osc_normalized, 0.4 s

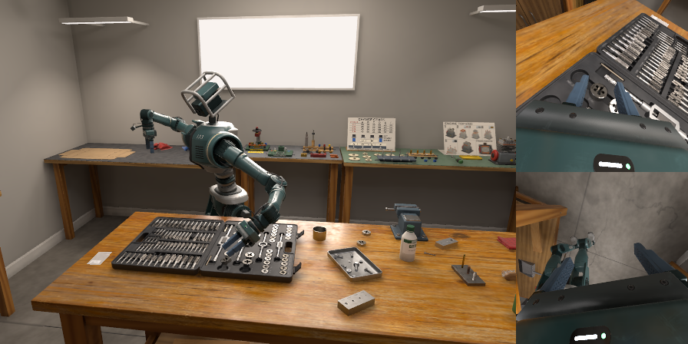R 301 -368 241, 0 1 -100, 0 -100 -1, 110. L 244 702 72, 83 -8 -55, -9 -100 1, 48. Base. Camera 708 1869 756, -43 -85 -29, -89 45 -1

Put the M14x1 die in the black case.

[0.000, 0.000, 0.000, 0.000, 0.000, 0.000, -1.00, -0.009, -0.003, 0.008, -0.015, 0.063, 0.265, 0.12, 0.000, 0.000, 0.000]
